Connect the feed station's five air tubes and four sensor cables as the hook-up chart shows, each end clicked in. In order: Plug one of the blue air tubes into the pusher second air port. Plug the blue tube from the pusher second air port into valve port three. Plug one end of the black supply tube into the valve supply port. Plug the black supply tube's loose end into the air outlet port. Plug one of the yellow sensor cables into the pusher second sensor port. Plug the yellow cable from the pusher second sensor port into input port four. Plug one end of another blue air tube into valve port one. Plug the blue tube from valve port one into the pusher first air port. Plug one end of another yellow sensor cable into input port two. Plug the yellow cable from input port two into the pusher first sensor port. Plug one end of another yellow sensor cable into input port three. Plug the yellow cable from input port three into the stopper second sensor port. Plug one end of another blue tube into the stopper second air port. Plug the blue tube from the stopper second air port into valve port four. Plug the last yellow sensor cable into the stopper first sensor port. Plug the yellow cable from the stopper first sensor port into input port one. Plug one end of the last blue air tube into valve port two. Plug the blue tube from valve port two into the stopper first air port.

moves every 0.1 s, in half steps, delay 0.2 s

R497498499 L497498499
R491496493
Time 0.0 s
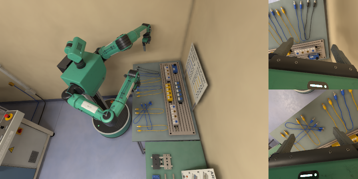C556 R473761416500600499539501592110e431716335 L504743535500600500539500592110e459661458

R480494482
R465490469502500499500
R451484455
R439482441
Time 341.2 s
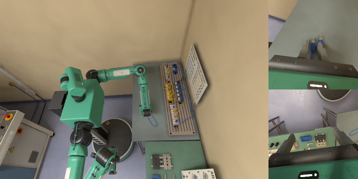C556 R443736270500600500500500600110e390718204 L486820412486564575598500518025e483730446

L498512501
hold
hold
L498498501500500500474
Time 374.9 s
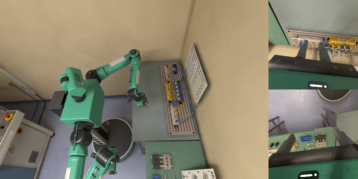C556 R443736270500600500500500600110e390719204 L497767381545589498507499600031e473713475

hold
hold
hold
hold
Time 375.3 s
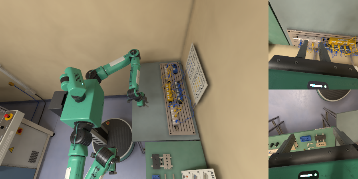C556 R443736270500600500500500600110e390719204 L497767381545589498507499600031e473713475

hold
hold
hold
hold
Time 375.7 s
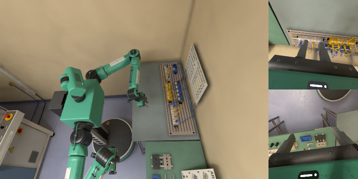C556 R443736270500600500500500600110e390719204 L497767381545589498507499600031e473713475

done
